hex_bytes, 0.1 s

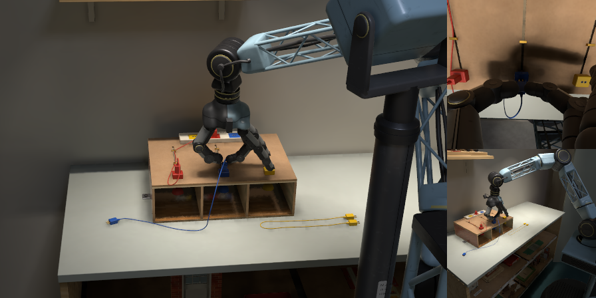R 22 837 1571, -1 100 9, 99 0 12, 7, tips 0 -16 157, 30 111 168, 0 14 161, -30 111 168. Base. Camera 985, 1 45 89, 100 -2 0

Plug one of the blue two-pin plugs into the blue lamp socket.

8158008097FE8227FFFFF800800800800800800800800800800800800800800800
